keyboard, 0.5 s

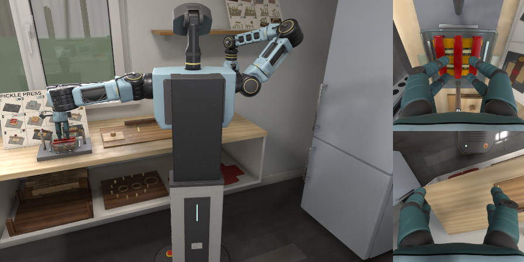R 178 339 1449, 0 100 0, -100 0 -9, 112, tips 19 -66 131, 19 66 131, -19 66 131, -19 -66 131. L -671 567 1306, -1 100 0, -37 0 93, 32, tips 19 25 131, 19 -24 131, -19 -24 131, -19 24 131. Base. Camera 656, 0 38 92, 100 -1 0

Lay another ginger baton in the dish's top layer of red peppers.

L> r59 z50 thumb 0 11 0 index 0 -12 0 middle 0 -11 0 ring 0 12 0
